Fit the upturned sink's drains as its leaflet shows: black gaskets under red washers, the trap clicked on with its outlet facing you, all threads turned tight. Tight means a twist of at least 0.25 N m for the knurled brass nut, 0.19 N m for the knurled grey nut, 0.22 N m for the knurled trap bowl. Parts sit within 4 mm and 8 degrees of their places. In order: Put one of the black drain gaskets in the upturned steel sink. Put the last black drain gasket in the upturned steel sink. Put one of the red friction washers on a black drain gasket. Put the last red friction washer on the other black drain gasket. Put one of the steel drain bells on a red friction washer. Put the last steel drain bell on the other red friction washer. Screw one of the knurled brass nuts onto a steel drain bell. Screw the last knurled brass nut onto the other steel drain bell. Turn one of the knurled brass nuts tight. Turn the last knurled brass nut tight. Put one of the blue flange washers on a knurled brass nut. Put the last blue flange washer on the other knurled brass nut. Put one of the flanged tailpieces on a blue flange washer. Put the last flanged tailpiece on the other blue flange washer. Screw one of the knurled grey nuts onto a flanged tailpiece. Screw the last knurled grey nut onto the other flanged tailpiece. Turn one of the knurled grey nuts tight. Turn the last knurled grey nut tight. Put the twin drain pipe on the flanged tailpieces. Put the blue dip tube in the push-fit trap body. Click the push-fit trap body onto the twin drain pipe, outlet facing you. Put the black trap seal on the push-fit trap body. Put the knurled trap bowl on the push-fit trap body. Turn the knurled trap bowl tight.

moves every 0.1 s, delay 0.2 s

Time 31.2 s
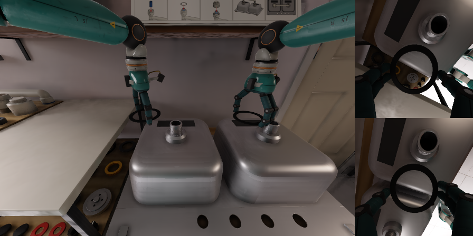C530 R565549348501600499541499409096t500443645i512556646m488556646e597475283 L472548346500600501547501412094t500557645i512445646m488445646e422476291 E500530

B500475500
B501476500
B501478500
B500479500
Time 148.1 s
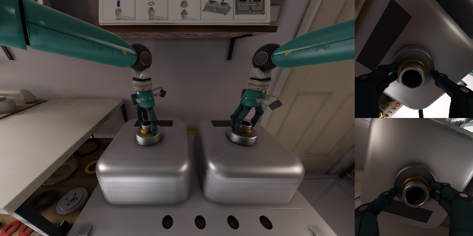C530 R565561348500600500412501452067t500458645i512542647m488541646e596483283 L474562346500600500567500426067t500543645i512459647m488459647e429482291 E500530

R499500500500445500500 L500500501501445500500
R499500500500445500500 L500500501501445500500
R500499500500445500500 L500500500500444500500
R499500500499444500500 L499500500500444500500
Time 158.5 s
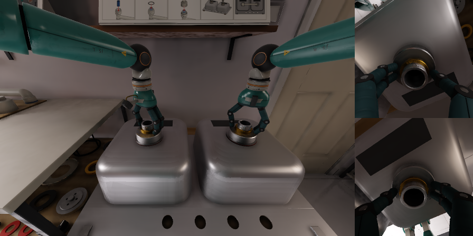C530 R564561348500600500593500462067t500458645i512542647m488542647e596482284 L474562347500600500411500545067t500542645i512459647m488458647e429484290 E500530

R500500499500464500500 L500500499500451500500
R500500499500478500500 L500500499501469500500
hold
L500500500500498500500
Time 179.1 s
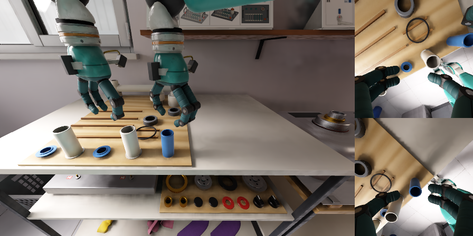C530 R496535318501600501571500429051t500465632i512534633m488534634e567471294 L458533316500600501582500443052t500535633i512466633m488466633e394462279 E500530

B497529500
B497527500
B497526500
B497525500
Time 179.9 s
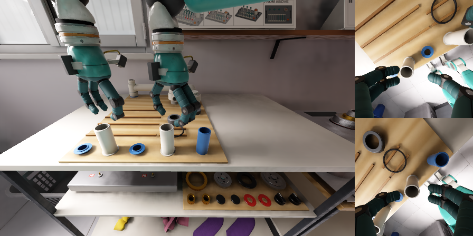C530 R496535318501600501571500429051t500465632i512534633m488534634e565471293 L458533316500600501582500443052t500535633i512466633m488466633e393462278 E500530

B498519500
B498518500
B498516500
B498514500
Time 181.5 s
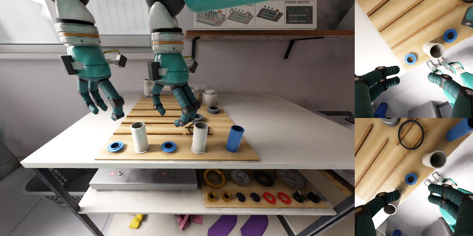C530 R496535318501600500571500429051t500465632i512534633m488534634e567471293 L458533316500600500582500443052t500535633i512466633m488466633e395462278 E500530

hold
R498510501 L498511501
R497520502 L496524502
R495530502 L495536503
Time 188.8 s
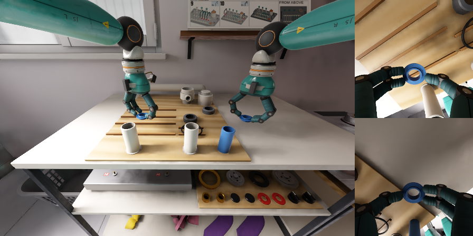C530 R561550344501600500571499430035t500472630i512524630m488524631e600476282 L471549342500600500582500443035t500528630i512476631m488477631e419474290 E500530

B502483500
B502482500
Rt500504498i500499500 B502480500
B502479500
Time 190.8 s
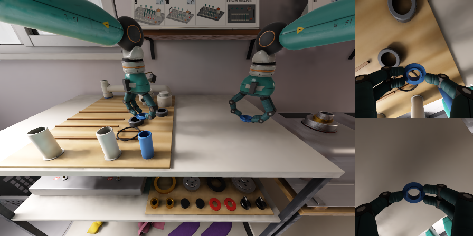C530 R561550344501600500571499430035t500472629i512524631m488524631e600476282 L471549342500600500582500443035t500528630i512476631m488477631e420474290 E500530

B503462500
B503462500
B504461500
B504461500
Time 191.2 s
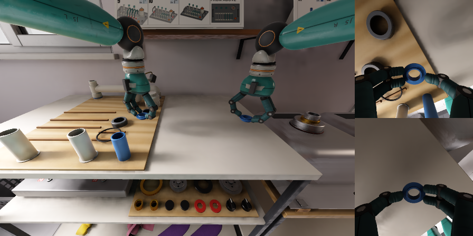C530 R561550344500600500571499430035t500472629i512524631m488524631e600476282 L471549342500600500582500443035t500528630i512476631m488477631e420474290 E500530

B504461500
B504460500
B504460500
B504460500
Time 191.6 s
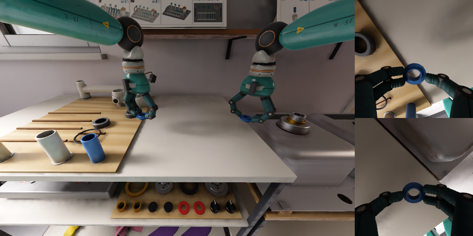C530 R561550344500600500571499430035t500472629i512524631m488524631e598476282 L471549342500600500582500443035t500528630i512476631m488477631e418474290 E500530

B504459500
B504459500
B504459500
B504459500
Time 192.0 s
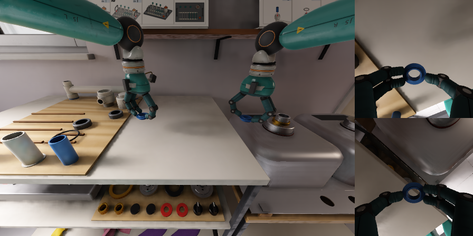C530 R561550344500600500571499430035t500472629i512524631m488524631e600476282 L471549342500600500582500443035t500528630i512476631m488477631e420474290 E500530

B504459500
B504459500
B504459500
B504459500
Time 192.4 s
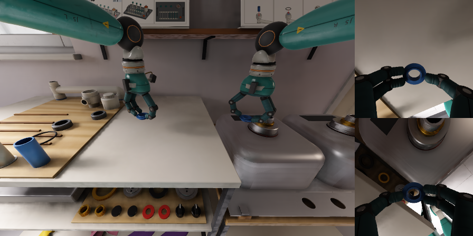C530 R561550344500600500571499430035t500472629i512524631m488524631e598476282 L471549342500600500582500443035t500528630i512476631m488477631e418474290 E500530

B504460500
B504460500
B504460500
B504460500
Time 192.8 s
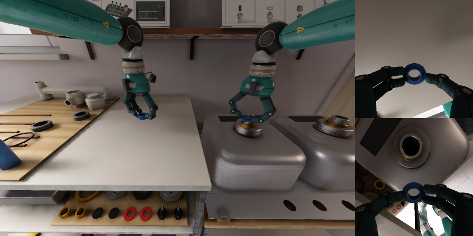C530 R561550344500600500571499430035t500472629i512524631m488524631e600476282 L471549342500600500582500443035t500528630i512476631m488477631e420474290 E500530

B504461500
B504462500
B504462500
B503462500
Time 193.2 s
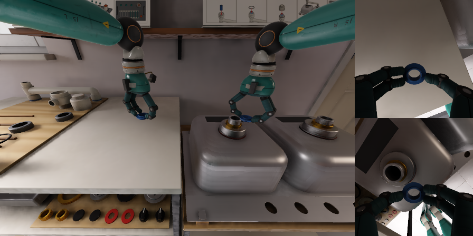C530 R561550344500600500571499430035t500472629i512524631m488524631e600476282 L471549342500600500582500443035t500528630i512476631m488477631e420474290 E500530

B503463500
B504464500
B504464500
B503465500
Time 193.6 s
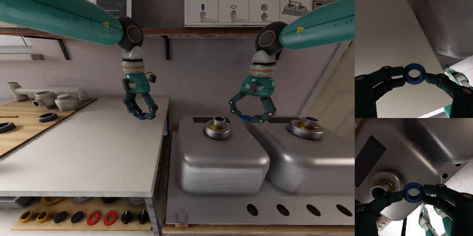C530 R561550344500600500571500430035t500472629i512524631m488524631e598476282 L471549342500600500582500443035t500528630i512476631m488477631e418474290 E500530

B503466500
B503467500
B503468500
B503469500
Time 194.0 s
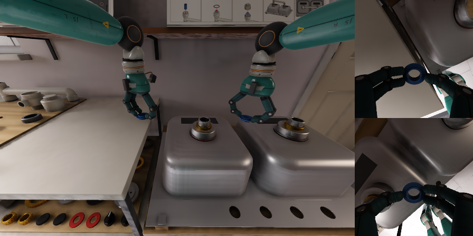C530 R561550344500600500571500430035t500472629i512524631m488524631e598476282 L471549342500600500582500443035t500528630i512476631m488477631e418474290 E500530

B503470500
B503471500
B503472500
Rt500503499i500498499m500496498 B503473500
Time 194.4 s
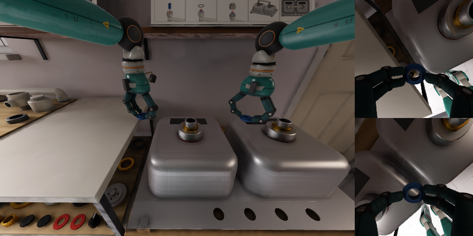C530 R561550344500600500571499430035t500472629i512524631m488524631e600476282 L471549342500600500582500443035t500528630i512476631m488477631e420474290 E500530

B503474500
B502475500
B502476500
B502477500
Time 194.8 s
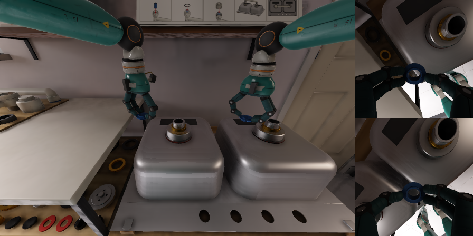C530 R561550344500600500571499430035t500472630i512524631m488524631e600476282 L471549342500600500582500443035t500528630i512476631m488477631e420474290 E500530

B502479500
B502480500
B502481500
B502483500
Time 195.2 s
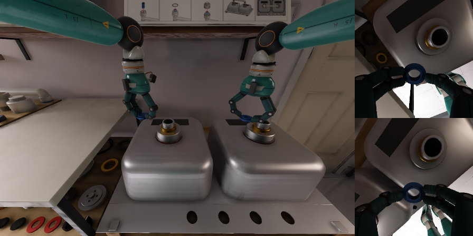C530 R561550344500600500571499430035t500472630i512524631m488524631e600476282 L471549342500600500582500443035t500528630i512476631m488477631e420474290 E500530

B502485500
B501486500
B501487500
B501488500
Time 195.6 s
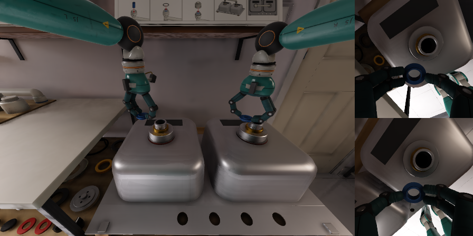C530 R561550344500600500571499430035t500472630i512524631m488524631e599476282 L471549342500600500582500443035t500528630i512476631m488477631e419474290 E500530

B501489500
B501491500
B501493500
B501494500
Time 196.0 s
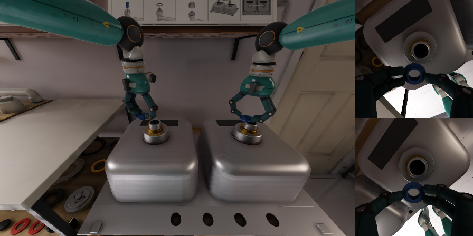C530 R561550344500600500571499430035t500472630i512524631m488524631e600476282 L471549342500600500582500443035t500528630i512476631m488477631e420474290 E500530

B500495500
hold
hold
hold
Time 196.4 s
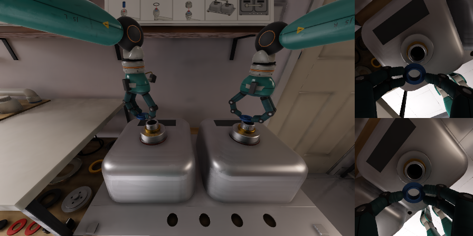C530 R561550344500600500571499430035t500472630i512524631m488524631e600476282 L471549342500600500582500443035t500528630i512476631m488477631e420474290 E500530

hold
hold
R502500501 L502500501
R509500507 L508503507501500500500
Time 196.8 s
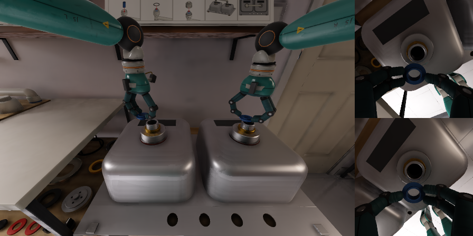C530 R561550344501600500571499430035t500472630i512524631m488524631e600476282 L471549342500600500582500443035t500528630i512476631m488477631e420474290 E500530

R515502513500500501500 L514507514
R516508514 L513513513501500500500
R512513510 L508516509
R505513505 L503516504
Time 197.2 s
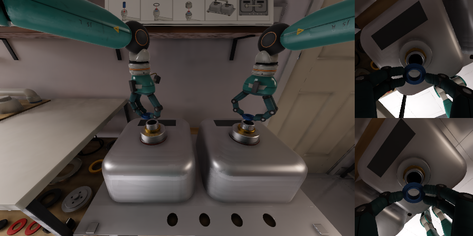C530 R566551348500600500571500430035t500472630i512524631m488524631e599477283 L475552347500600501582500443035t500528630i512476631m488477631e427477291 E500530

R501511501501500500500 L501513501
R500509500 L500510500
R500507500 L500507500
L500504500
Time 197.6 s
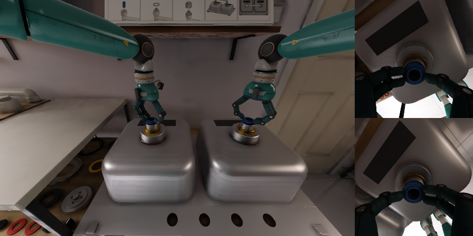C530 R567556349499600500571501430035t500472630i512524631m488524631e598479283 L476557348500600501582500443035t500528630i512476631m488477631e430479291 E500530

R500501500
hold
hold
Rt500502500i500499500m500498500 Lt500498499i500501500m500501499
Rt500501500i500499500m500499500 Lt500501500i500501500m500501500
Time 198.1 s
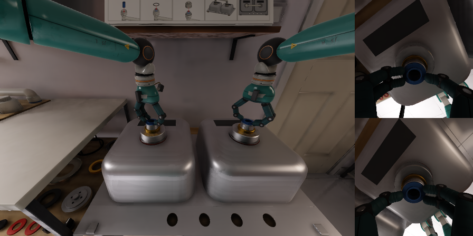C530 R567557350499600500571501430035t500472630i512524631m488524631e597480283 L476559348500600501582501443035t500528630i512476631m488477630e431481291 E500530

Rt500498500i500502500m500502500 Lt500502500i500498500m500498500
Rt500497500i500503500m500503500 Lt500503500i500497500m500497500
Rt500495500i500505500m500505500 Lt500504500i500495500m500495500
Rt500493502i500510504m500510504 Lt500506503i500489505m500488505
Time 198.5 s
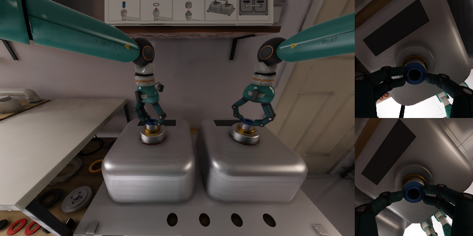C530 R567557350499600500571501430036t500471630i512525631m488525631e597480283 L476559348500600501582501443037t500530630i512475631m488476631e431481291 E500530

Rt500493505i500510506m500510506 Lt500506505i500490506m500489506
Li500493505
hold
Lt500500501
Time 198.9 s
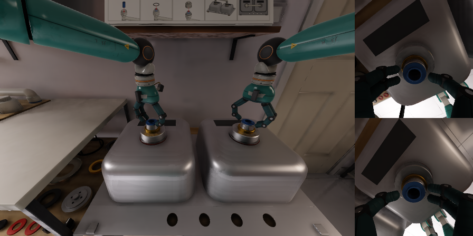C530 R567557350499600500571501430056t500463634i512536636m488536636e597480283 L476559348500600501582501443056t500537634i512464637m488464636e430481291 E500530

hold
hold
R500495500 L500494500t500501501
R500484500 L500482499
R500477500t500500501 L500474500
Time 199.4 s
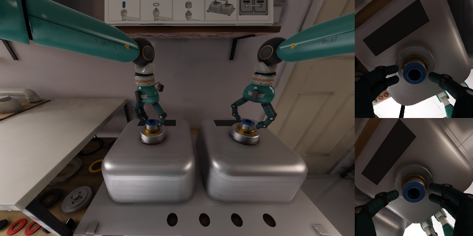C530 R567557350499600500571501430057t500463635i512537637m488536637e597480283 L476558348500600501582501443056t500537635i512463637m488464636e430480291 E500530

R500478500 L500475500
R500484500 L500482500
hold
R500499500 L500498500
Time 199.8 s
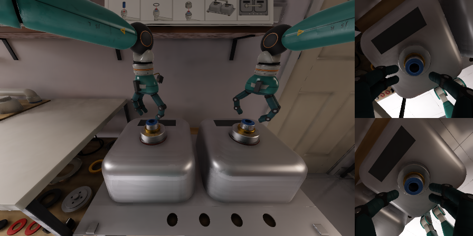C530 R568548350499600501571501430057t500462636i512537637m488536637e599475283 L476548348500600502582501443057t500538636i512463637m488464636e428475292 E500530

R500500500
hold
Lt500502501i500498501m500498501
Lt500510507i500490507m500490507
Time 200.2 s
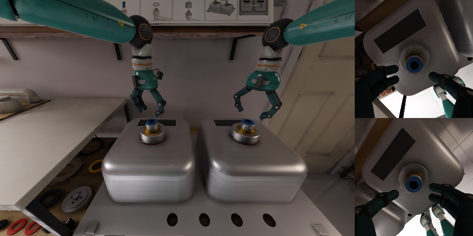C530 R567547350499600500571501430057t500462636i512537637m488536637e600475283 L476547348500600501582501443057t500538636i512463637m488464636e428474292 E500530

Lt500524510i500477510m500476510
Lt500531508i500471509m500470509
Lt500526503i500475504m500475504
Li500485500m500485500
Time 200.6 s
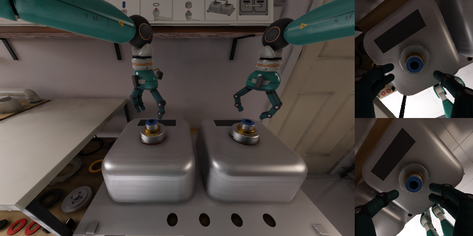C530 R567547350499600500571501430057t500462636i512537637m488536637e600475283 L476547348500600501582501443101t500560646i512441647m488441647e428474292 E500530

Lt500506499
hold
hold
Rt500498501i500502501m500502501
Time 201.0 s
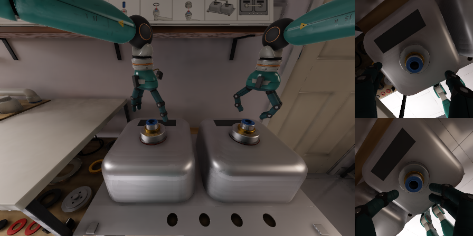C530 R567547350499600500571501430057t500462636i512537637m488536637e599475283 L476547348500600501582501443126t500575646i512427647m488426647e428474292 E500530

Rt500490507i500510507m500510507
Rt500476510i500523510m500524510
Rt500469508i500529508m500530508
Rt500474503i500525504m500525504
Ri500515501m500515500
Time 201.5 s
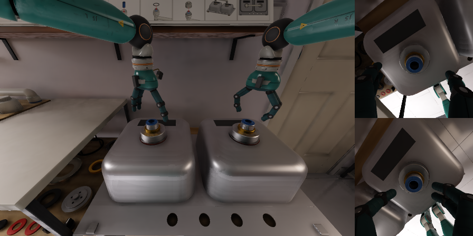C530 R567547350499600500571501430079t500452643i512547643m488548644e599475283 L476547348500600501582501443126t500575645i512427647m488426647e428474292 E500530

Rt500494499i500507499
Ri500502500
hold
R494499497499500501500t500511500i500492500m500492500 L499499498t500491500i500508500m500508500
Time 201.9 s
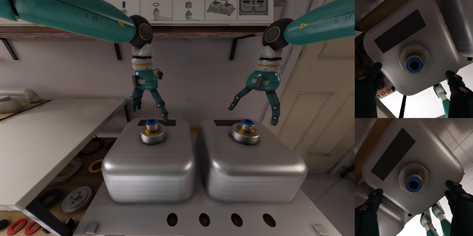C530 R567547350499600500571501430126t500426646i512573647m488573647e599475283 L476547348500600501582501443126t500575645i512427647m488426647e428474292 E500530

R484496493t500513500i500488500m500488500 L497497494499499501500t500488500i500511500m500512500
R472493488499500501500t500511500i500489500m500489500 L493494489498499501500t500488500i500511500m500511500
R462491484498500502500t500508499i500490499m500490499 L490491485497499501500t500491499i500510499m500511499
R456490481497500503500t500506500i500490500m500489500 L489490482497499502500t500493500i500510500m500511500
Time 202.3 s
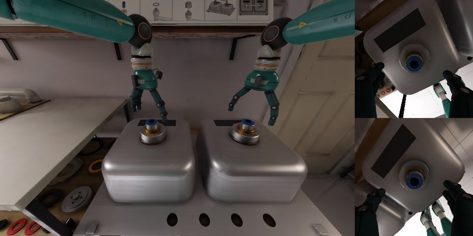C530 R563546347498600499571501430111t500436646i512564647m488564647e599474283 L475546346499600500583501444112t500566646i512436647m488436647e425473291 E500530

R455490480497500503500t500506500i500489500m500489500 L488489480496499502500t500494500i500511500m500511500
R456490480497500503500t500506500i500489500m500488500 L487488478495498503500t500494500i500511500m500512500
R455490480497500503500t500507500i500489500m500489500 L487487477496498503500t500494500i500511500m500512500
R455489480496501503500t500507500i500489500m500489500 L487488477496498502500t500493500i500511500m500512500
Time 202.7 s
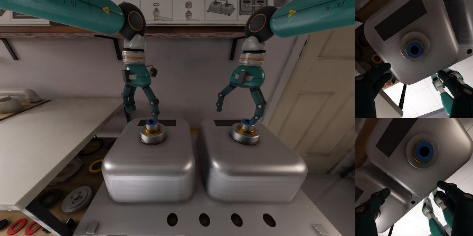C530 R546542340495600496571501430094t500443646i512554647m488553647e596474285 L471542339497600496583500445094t500558646i512446647m488447647e419471290 E500530

R455490480496501503500t500508500i500488500m500488500 L486488478495498502500t500492500i500511500m500512500
R454490480497500503500t500508500i500488500m500489500 L487488478495498502500t500491500i500512500m500510500
R455490480497500503500t500509500i500495500m500495500 L487488478496498502500t500491500i500505500m500505500
R456490480497500503500t500509500i500495500m500496500 L488489480496499503500t500491500i500505500m500504500
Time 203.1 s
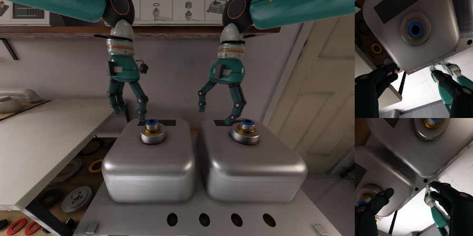C530 R527538331491599491571500429072t500451646i512541647m488540647e589473288 L465537329494599490585500447072t500550646i512459647m488461647e412467288 E500530

R457490480497500503500t500510500 L490490483496499502500t500490500
R462491483498500502500t500501500m500497500 L492492487497499501500t500499500i500504500m500503500
R472494488498500502500t500503499i500495499m500495499 L495495490498499501500t500497499i500505499m500505499
R483496493t500501500i500499500m500499500 L497497494t500499500i500501500m500501500
